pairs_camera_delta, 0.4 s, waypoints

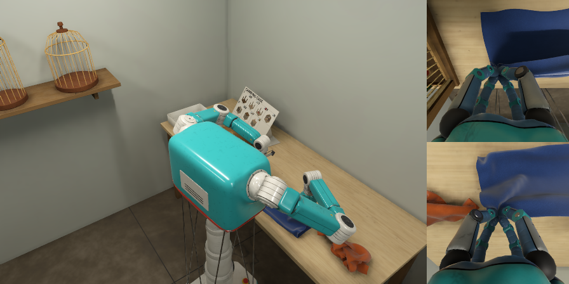R 461 340 1614, 3 81 59, 20 -58 79, 6, tips 0 -9 124, 8 0 123, 0 11 123, -6 0 123. L 263 177 1842, 2 81 59, 98 10 -18, 2, tips 0 10 122, 6 0 123, 0 -6 123, -10 0 123. Base. Camera 1353, -2 -81 -59

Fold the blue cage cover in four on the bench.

R: position x=+23 y=+19 z=+32 rotation rx=+0.1 ry=+0.1 rz=-0.1 grip=-6 thumb thumb_x=+0 thumb_y=+23 thumb_z=-17 index index_x=-29 index_y=+0 index_z=-24 middle middle_x=+0 middle_y=-33 middle_z=-26 ring ring_x=+29 ring_y=+0 ring_z=-25 | L: position x=+22 y=+20 z=+32 rotation rx=+0.1 ry=+0.0 rz=-0.1 grip=-2 thumb thumb_x=+0 thumb_y=-20 thumb_z=-14 index index_x=-29 index_y=+0 index_z=-24 middle middle_x=+0 middle_y=+30 middle_z=-26 ring ring_x=+31 ring_y=+0 ring_z=-24 | base forward=+0 left=+0 turn_left=+0.0
